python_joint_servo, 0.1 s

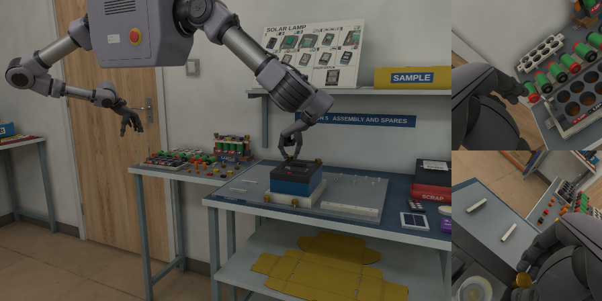R joints -11 49 106 85 -86 -86, 319 -391 129, 0 0 -100, -10 99 0, 17, tips 14 31 125, 22 64 126, 5 62 127, -11 40 66, -27 37 59. L joints -53 52 136 1 -46 51, 275 360 178, 0 0 -100, -100 0 0, 96, tips 15 12 123, 26 -105 124, 5 -106 125, -16 -106 122, -40 -102 103. Torso joints 569. Base. Camera -875 -781 451, 85 47 -23, 48 -88 -3
right.servo_j([-0.189, 0.860, 1.843, 1.479, -1.502, -1.494])
right.gripper.move(0.017)
right.move_thumb(0.014, 0.031, 0.125)
right.move_index(0.022, 0.064, 0.126)
right.move_middle(0.005, 0.062, 0.127)
right.move_ring(-0.011, 0.040, 0.066)
right.move_little(-0.027, 0.037, 0.059)
left.servo_j([-0.918, 0.899, 2.368, 0.009, -0.801, 0.894])
left.gripper.move(0.096)
left.move_thumb(0.015, 0.012, 0.123)
left.move_index(0.026, -0.105, 0.124)
left.move_middle(0.005, -0.106, 0.125)
left.move_ring(-0.016, -0.106, 0.122)
left.move_little(-0.040, -0.102, 0.103)
torso.move(0.569)
base.move(0.000, 0.000, 0.000)

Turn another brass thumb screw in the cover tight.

right.servo_j([-0.442, 1.048, 1.970, 1.507, -0.965, -1.083])
right.gripper.move(0.000)
right.move_thumb(0.016, 0.048, 0.120)
right.move_index(0.021, 0.056, 0.123)
right.move_middle(0.005, 0.055, 0.122)
right.move_ring(-0.011, 0.040, 0.064)
right.move_little(-0.027, 0.038, 0.057)
left.servo_j([-0.918, 0.898, 2.369, 0.008, -0.803, 0.893])
